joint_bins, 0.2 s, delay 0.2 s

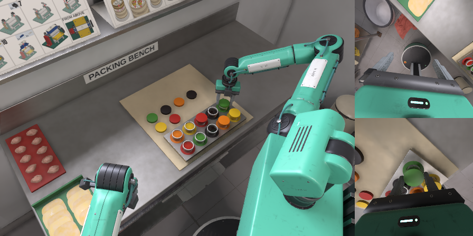R joints 48 109 -71 119 -83 66 -95, 321 -563 68, -3 10 -99, -97 -26 0, 54. L joints 101 40 -84 116 -76 98 -102, 482 134 261, 0 0 -100, 0 -100 0, 110. Torso joints 641. Base. Camera 261 348 1083, 19 -57 -80, -94 -35 3

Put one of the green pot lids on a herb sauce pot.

128 128 128 128 128 128 128 154 128 128 128 128 128 128 128 255 128 128 128 128
